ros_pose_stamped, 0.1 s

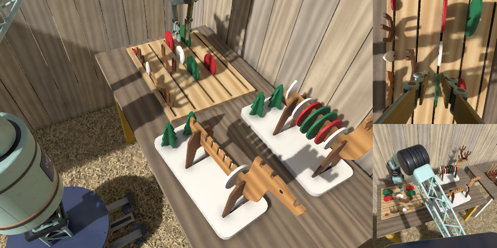R 845 301 198, -1 -1 -100, 100 -6 -1, 30. Base. Camera 336 -698 875, 31 57 -76, 89 -46 1
pose: {position: {x: 0.8448, y: 0.3007, z: 0.1983}, orientation: {x: 0.728, y: 0.685, z: -0.009, w: 0.001}}
gripper: {position: 0.0295}
base: {forward: 0.0000, left: 0.0000, turn_left: 0.000}

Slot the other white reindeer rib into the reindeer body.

pose: {position: {x: 0.8553, y: 0.3404, z: 0.1703}, orientation: {x: 0.713, y: 0.701, z: 0.000, w: -0.002}}
